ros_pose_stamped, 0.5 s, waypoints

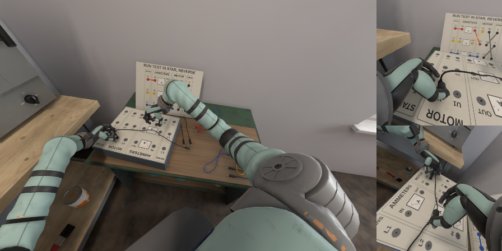R 522 -171 168, -23 18 -96, 82 57 -9, 12, tips 14 22 90, 14 57 92, 5 37 63. L 611 -18 105, -17 -74 -65, -98 21 1, 9, tips 16 -25 89, 14 -56 92, 6 -37 61. Base. Head -36 41. Camera 143 -50 612, 50 -44 -75, -57 -81 9
right_pose: {position: {x: 0.5221, y: -0.1714, z: 0.1681}, orientation: {x: -0.462, y: -0.875, z: -0.024, w: 0.145}}
right_gripper: {position: 0.0119}
right_thumb: {thumb_x: 0.0141, thumb_y: 0.0222, thumb_z: 0.0900}
right_index: {index_x: 0.0142, index_y: 0.0566, index_z: 0.0917}
right_middle: {middle_x: 0.0051, middle_y: 0.0368, middle_z: 0.0626}
left_pose: {position: {x: 0.6109, y: -0.0180, z: 0.1049}, orientation: {x: 0.574, y: -0.706, z: 0.256, w: 0.327}}
left_gripper: {position: 0.0091}
left_thumb: {thumb_x: 0.0162, thumb_y: -0.0248, thumb_z: 0.0891}
left_index: {index_x: 0.0143, index_y: -0.0565, index_z: 0.0916}
left_middle: {middle_x: 0.0055, middle_y: -0.0365, middle_z: 0.0609}
base: {forward: 0.0000, left: 0.0000, turn_left: 0.000}
head: {pan: -0.620, tilt: 0.718}

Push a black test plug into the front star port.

right_pose: {position: {x: 0.4524, y: -0.2503, z: 0.1616}, orientation: {x: -0.657, y: -0.746, z: 0.067, w: 0.085}}
right_gripper: {position: 0.0120}
right_thumb: {thumb_x: 0.0142, thumb_y: 0.0220, thumb_z: 0.0900}
right_index: {index_x: 0.0137, index_y: 0.0566, index_z: 0.0916}
right_middle: {middle_x: 0.0048, middle_y: 0.0365, middle_z: 0.0619}
left_pose: {position: {x: 0.5839, y: 0.0364, z: 0.1737}, orientation: {x: 0.576, y: -0.725, z: 0.230, w: 0.300}}
left_gripper: {position: 0.0121}
left_thumb: {thumb_x: 0.0145, thumb_y: -0.0221, thumb_z: 0.0900}
left_index: {index_x: 0.0139, index_y: -0.0564, index_z: 0.0915}
left_middle: {middle_x: 0.0055, middle_y: -0.0365, middle_z: 0.0626}
base: {forward: 0.0000, left: 0.0002, turn_left: 0.000}
head: {pan: -0.619, tilt: 0.718}
